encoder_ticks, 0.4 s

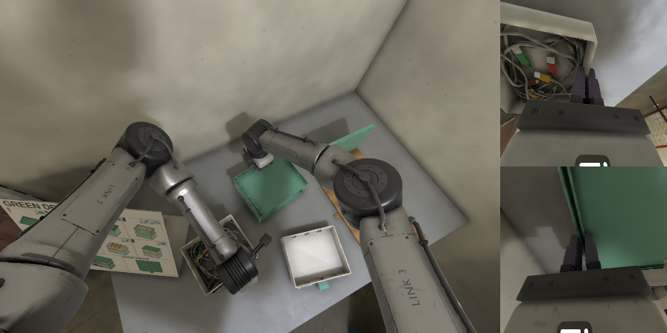R joints 75 -10 -120 50 96 -60 -80, 542 92 100, -1 -2 -100, -61 -79 2, 9. L joints 66 15 -126 126 44 -74 88, 208 44 97, 0 0 -100, -61 -79 0, 3. Torso joints 589. Base. Head 17 66. Camera 217 18 815, 39 12 -91, 30 -95 0
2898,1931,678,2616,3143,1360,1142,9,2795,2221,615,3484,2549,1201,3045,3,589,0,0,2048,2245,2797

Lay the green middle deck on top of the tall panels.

2898,1931,678,2615,3143,1360,1142,20,2795,2219,615,3484,2551,1198,3046,0,589,0,0,2048,2245,2797
